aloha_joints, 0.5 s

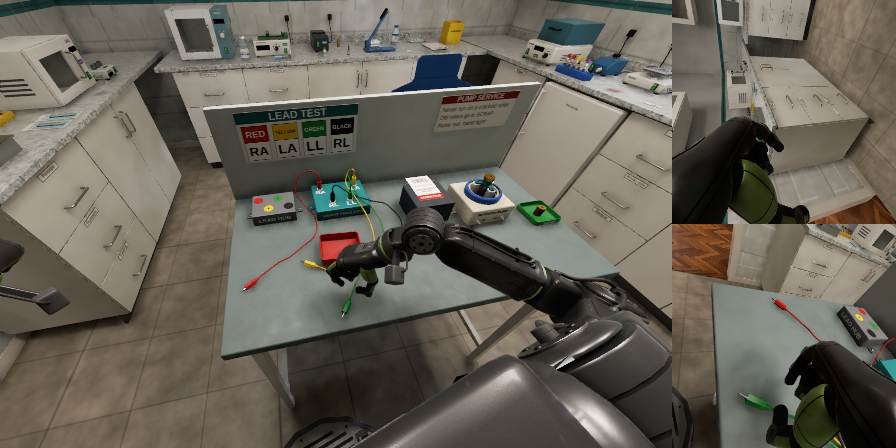R joints 8 56 -17 131 66 -68 8, 349 -188 51, -12 16 -98, 77 64 0, 14, tips 17 27 106, 17 68 108, 6 44 74, -10 40 66, -21 39 59. L joints 79 65 -76 118 -146 86 -159, 516 374 202, 18 68 -71, -97 25 0, 47, tips 15 -4 123, 15 -89 124, 6 -43 74, -10 -40 66, -22 -39 59. Torso joints 447. Base. Camera 95 -34 558, 63 -30 -71, -42 -91 0
[1.383, 1.133, -1.322, 2.068, -2.555, 1.508, -2.771, 0.49, 0.015, -0.004, 0.123, 0.015, -0.089, 0.124, 0.006, -0.043, 0.074, -0.010, -0.040, 0.066, -0.022, -0.039, 0.059, 0.133, 0.985, -0.296, 2.282, 1.159, -1.181, 0.134, 0.15, 0.017, 0.027, 0.106, 0.017, 0.068, 0.108, 0.006, 0.044, 0.074, -0.010, 0.040, 0.066, -0.021, 0.039, 0.059, 0.447, 0.000, 0.000, 0.000]

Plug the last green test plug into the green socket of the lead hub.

[1.383, 1.133, -1.322, 2.067, -2.555, 1.508, -2.772, 0.49, 0.015, -0.004, 0.123, 0.015, -0.089, 0.124, 0.006, -0.043, 0.074, -0.010, -0.040, 0.066, -0.021, -0.039, 0.059, 0.042, 0.937, -0.370, 2.212, 1.066, -1.072, 0.028, 0.15, 0.017, 0.027, 0.106, 0.017, 0.068, 0.108, 0.006, 0.044, 0.074, -0.010, 0.040, 0.065, -0.021, 0.039, 0.059, 0.447, 0.000, 0.000, 0.000]
